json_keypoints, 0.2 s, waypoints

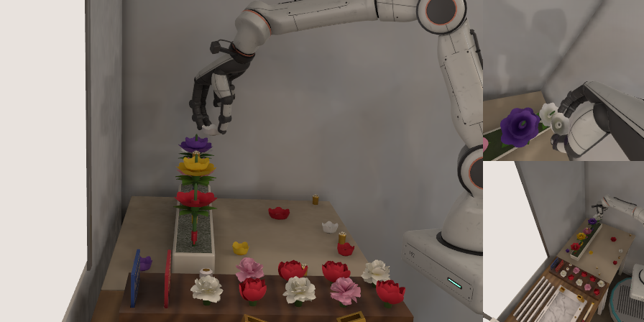R 564 -432 235, -2 1 -100, 38 -93 -2, 50, tips 21 29 177, 34 101 178, 9 101 178, -14 58 87, -31 57 79. Base. Camera 1030 1157 553, -32 -92 -24, -95 31 5
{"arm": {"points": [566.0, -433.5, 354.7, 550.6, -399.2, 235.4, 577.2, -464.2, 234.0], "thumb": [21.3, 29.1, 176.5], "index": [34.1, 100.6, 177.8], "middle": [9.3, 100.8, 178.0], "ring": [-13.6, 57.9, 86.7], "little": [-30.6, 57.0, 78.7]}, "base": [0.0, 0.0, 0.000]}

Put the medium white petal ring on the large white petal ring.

{"arm": {"points": [589.8, -458.2, 348.7, 578.6, -432.8, 228.7, 600.3, -483.9, 228.7], "thumb": [21.8, 34.4, 175.9], "index": [33.9, 98.6, 177.4], "middle": [9.3, 98.0, 177.3], "ring": [-13.7, 58.0, 86.4], "little": [-30.2, 57.0, 78.7]}, "base": [-0.1, -0.1, 0.000]}
